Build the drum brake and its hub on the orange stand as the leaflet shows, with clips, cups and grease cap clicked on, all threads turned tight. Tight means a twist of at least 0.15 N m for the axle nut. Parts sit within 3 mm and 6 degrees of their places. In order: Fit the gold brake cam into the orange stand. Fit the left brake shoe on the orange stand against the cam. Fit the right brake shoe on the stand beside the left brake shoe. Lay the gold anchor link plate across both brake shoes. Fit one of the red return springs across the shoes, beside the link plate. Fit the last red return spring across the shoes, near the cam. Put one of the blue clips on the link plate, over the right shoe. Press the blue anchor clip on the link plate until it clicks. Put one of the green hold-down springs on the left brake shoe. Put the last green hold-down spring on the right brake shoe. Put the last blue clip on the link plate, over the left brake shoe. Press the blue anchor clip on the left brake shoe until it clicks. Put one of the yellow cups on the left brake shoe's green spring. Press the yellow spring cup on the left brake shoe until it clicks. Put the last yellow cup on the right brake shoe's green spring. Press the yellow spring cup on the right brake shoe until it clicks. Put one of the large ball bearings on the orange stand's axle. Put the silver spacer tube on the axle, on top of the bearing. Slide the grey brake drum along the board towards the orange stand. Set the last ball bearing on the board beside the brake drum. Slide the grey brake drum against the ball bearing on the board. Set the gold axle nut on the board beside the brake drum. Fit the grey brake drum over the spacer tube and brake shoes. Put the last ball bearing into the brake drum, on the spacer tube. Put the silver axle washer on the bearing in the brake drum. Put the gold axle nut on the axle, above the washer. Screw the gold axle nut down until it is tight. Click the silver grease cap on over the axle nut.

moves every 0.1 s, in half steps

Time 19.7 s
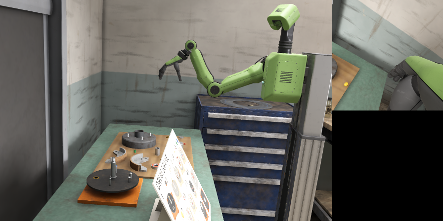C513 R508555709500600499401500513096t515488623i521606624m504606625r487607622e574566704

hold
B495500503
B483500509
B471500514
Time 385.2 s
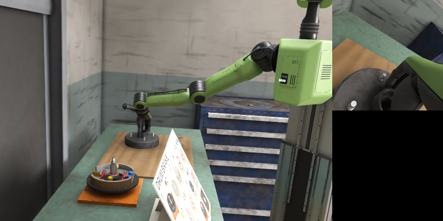C513 R474623650500600500520500598044t515506624i521563625m504565625r488559622e541558616

Rt503544490i499479491m501488495
Rt502538493i499481493m501489496
Rt503541491i499479492m501487495
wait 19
R500500500
R499500498
hold
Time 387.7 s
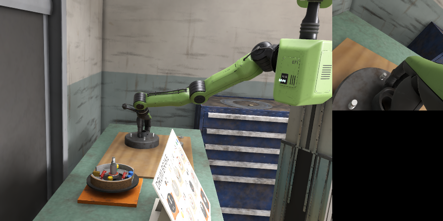C513 R474623650500600500520500598041t515508624i522563625m504565626r488559622e541558616

Rt501533494i498483493m500489496
Rt500529496i498485495m500490497
Rr500495498
Rt501533494i500482493m501489495
R502500499t501535493i500481493m501488495
Rt502539492i499479492m501487495r501497499
R501496497r501498499
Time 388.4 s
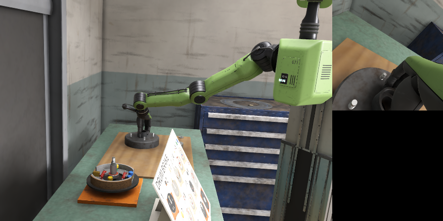C513 R474623650500600500520500598041t515508624i521563625m504565626r488557621e542558616

R499494498
R500494500t501540491i499478491
R501492497500502500500
R501490497
R500488500
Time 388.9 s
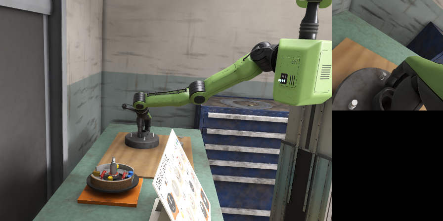C513 R474623649501600500521499598041t515509624i521564625m504566626r488558621e542558616

R500488500
hold
R499486498501502502500
hold
R499484498
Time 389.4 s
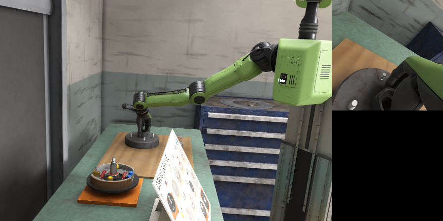C513 R474623650501600501522499598041t515509624i521564625m504566626r488558621e542559617

hold
Rm501485494r500496499
R499484498
hold
R499484498r501498499
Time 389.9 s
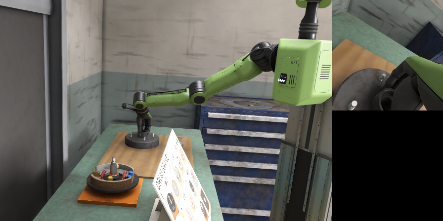C513 R474622650501600501522499598041t515509624i521563625m504566626r487557622e542559617

hold
hold
hold
R501486497
Rt502540491m500485493r500496498
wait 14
R501486497
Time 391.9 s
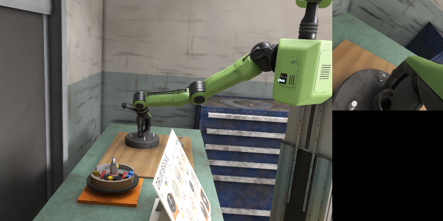C513 R474622650501600501522499598041t515509624i521563625m504566626r487558621e542558617

R503486497500500500500
hold
R501486497
hold
R501484497
R501484497500502500500
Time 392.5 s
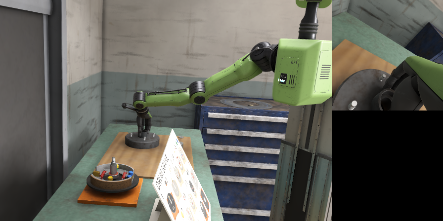C513 R474622650501600502522498598041t515509624i521563625m504566626r487558621e542559617

hold
hold
R499490498
R499494498498498501500
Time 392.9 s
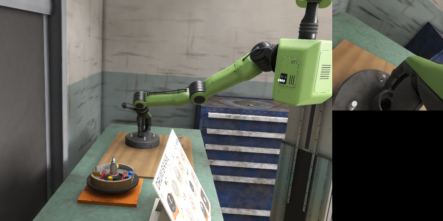C513 R474621650501600501522499597041t515509624i521563625m504566626r487558621e542558617

R501498497
R501500497
R501504497500498500500
R501506497
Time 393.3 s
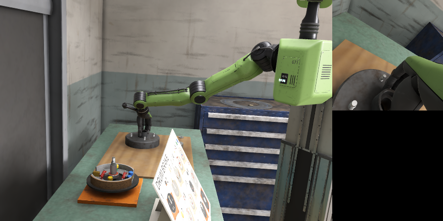C513 R474622650500600501521499598041t515509624i521563625m504566626r487557621e542558617

R501508497498498501500t501536492i499481493m501486494r501498500
R499510498t501538492
R501512497t501540491i498480492m501485493r501497499
R501514497500498500500
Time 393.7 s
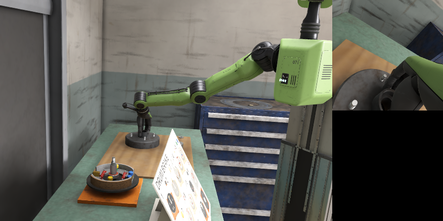C513 R474622650500600501521499598040t515509624i521563625m503566625r487558621e542558617

R501516497
R501516497499498498500
R503518497
hold
R503518497
hold
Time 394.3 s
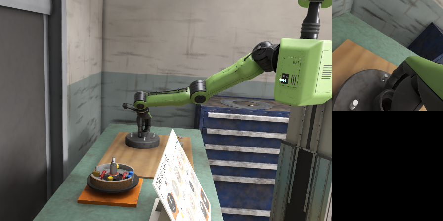C513 R474622650499600500519500598040t515509624i520563625m503566625r487559622e541558617

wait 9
R503520497
R503520497499498498500
R503522497
R505524496t501539491i500481493
R505524496
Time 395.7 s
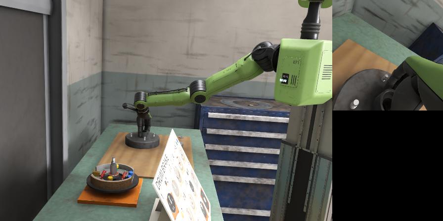C513 R474623650499600500519500598040t515509624i520562625m503565625r487559622e541558616

R505524496
Rm501486495r501495498
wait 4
R505516496
R505510496501502497500
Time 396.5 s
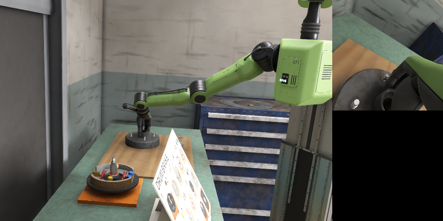C513 R474623650499600500519500598040t515509624i520561625m503566625r487560621e541558616

R505506496
R505502496502502499500t499529495i500487495m501489496r501496499
Rt500510500i500495499m500496499r500498500
Rt500499500i500501500m500501500r500500499
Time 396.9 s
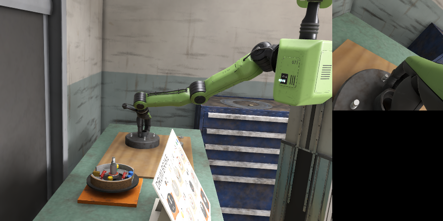C513 R474623650500600501520499598041t514509624i521562625m503566626r487561622e542559617

R505502496499502498500t500498500i499502500m500502500r500502499
Rt500497500i499503500m500503500r500503499
Rt500496499i499503499m500503499r500504500
Rt500494499i500518499m500515499r500515500
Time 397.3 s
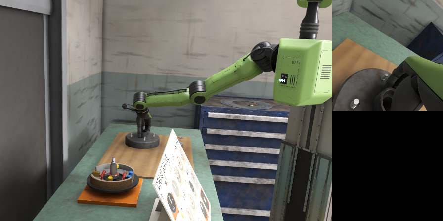C513 R474623650500600501520499598047t515506624i520566625m503570626r487563621e542558616

Rt500496500i500525499m501517500r500521501
Rt500501500i501518500
Rt500505500i500505500m501505500r500510500
Rm500501500
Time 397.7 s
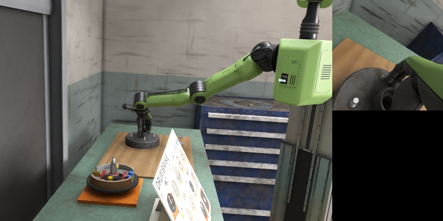C513 R474623649501600501520499598069t515504624i521589625m504587625r487585622e542559616

R502498499498508501500i500498501
R503494497499516503500t500502501
R504488494499516503500
R505484491500516500500i500499500
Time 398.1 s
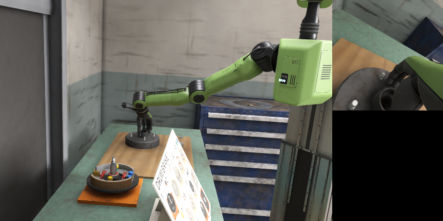C513 R475622649499600500528500596065t514507624i521587626m504587625r487587622e540557615

R506480493500518500500
R508482493500518500500
R505488496
R501496497500504500500
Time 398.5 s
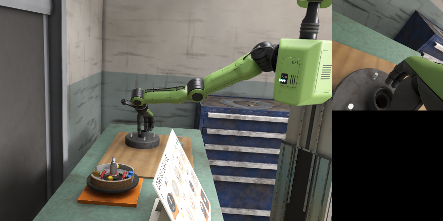C513 R476618647499600500539500592064t515507625i521586626m504587625r487587622e539556615

R502500499
hold
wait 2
Rt500499500i500501500
Rt500495500i501506500m500503500r500494499
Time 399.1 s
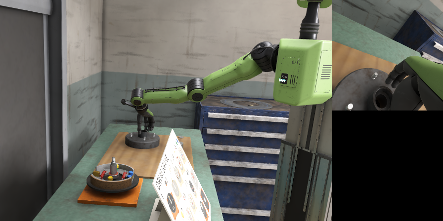C513 R476618647499600500540500592064t515507625i521586626m504587625r487587622e539556615

Rt500488500i502512501m501509501r501472489
Rt501484499i502516499m502516500r502456466
Rt501486498i502510499m502516500r503464451
Ri501507498r502485459
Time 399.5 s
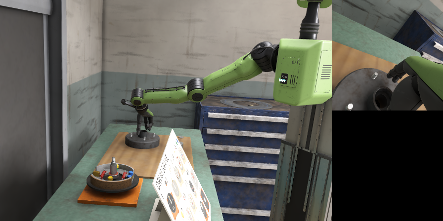C513 R476618647499600500540500592096t515491624i523603625m506602626r489542587e539556615

Rt500497499
hold
hold
R498502501500494500500t500513501i500491501m500492499
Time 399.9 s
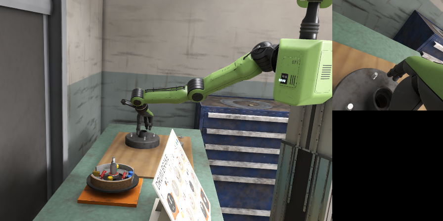C513 R476618647499600500540500592096t515488623i524606624m506606626r490540567e539556615

R497504499500488500500t500517501i500488501m500488499
R497504499t500514501i500487501m500489500
R499504498500496500500i500489500m500488500
R500504500500496500500t500503500i500499500m500499500
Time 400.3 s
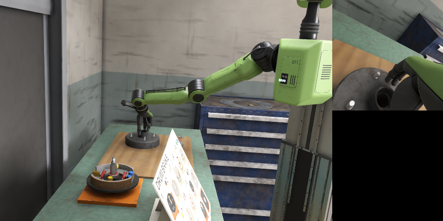C513 R476619647500600500534500594069t515505625i523588626m506590625r490540567e540557615

R500504500t500513500i500497500m500496500r500500498
R500504500500498500500t500503500i500498500m500496500r500500499
R502504499500498500500t500501500
R502506499500498500500i500497500m500496500r500500501
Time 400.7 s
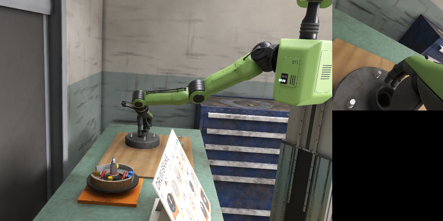C513 R476620647500600500533500595062t515510625i523587626m506587625r490540565e540557615

R500506500500496500500t500510499i500496500m500496500r500500499
R500506500t500499500i500498500m501498500r500500501
R500506500500498500500
R501506502500498500500r500500501
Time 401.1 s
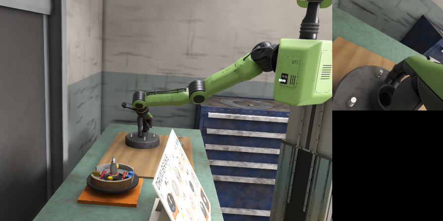C513 R476622647500600500531500595059t515510625i523584626m507584625r490540566e541558615

R500506500500496500500
R500506500
R500504500
hold
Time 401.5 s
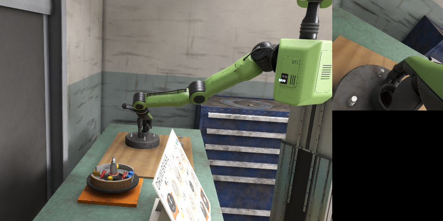C513 R476623648500600500529500596060t515509625i523584626m507584625r490540566e541558615

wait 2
R501500504
R503500507
R504500509500502500500
R506500509
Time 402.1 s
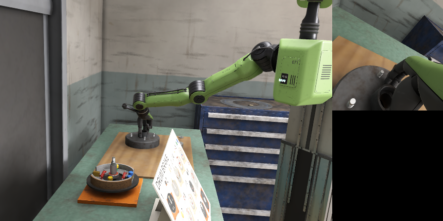C513 R476623649500600500530500595061t515508625i523584626m507584625r490540566e541558615

R506500509500502500500t500501500e499498503
R505500507502502499500
R504502509502502499500t500504500
R504500509500502500500t500506500
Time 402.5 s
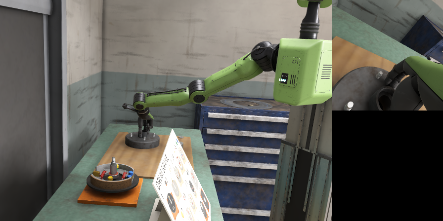C513 R477623650500600501531499595065t515504624i523584626m507584625r490540566e541557616

R503500507
Ri500498500m499497500r500500499
Rt501515500i500494500m499494499r500500497
Rt501522499i500491499m500491498
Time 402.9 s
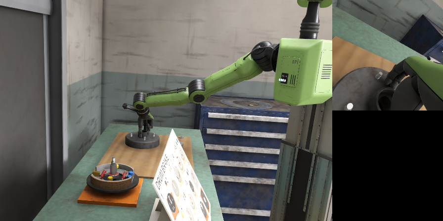C513 R477623650500600500531500595063t515504624i523582626m506581625r490540565e540557615

Rt501520499i500494499m500494499r500500497
Rt501516499r500500497
R503498507t500499500i500497501m500499502r500500503
Ri500496500m500497501
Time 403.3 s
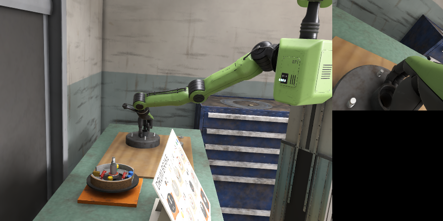C513 R477623650500600500531500595050t515511624i523576625m506575624r490540563e540557615

Ri500496500m500496501
Ri500495500m500495500
R503498501m500495500
R502498499i500496500m500495500
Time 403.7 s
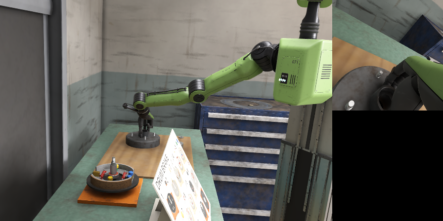C513 R477623651500600501531499595049t515507624i523570625m506570625r490540566e540557616

Ri500495500m500495500
Ri500495500m500495500
Rt500503500i501500500m500499500
Rt501518499i499495498m500494497r500500499
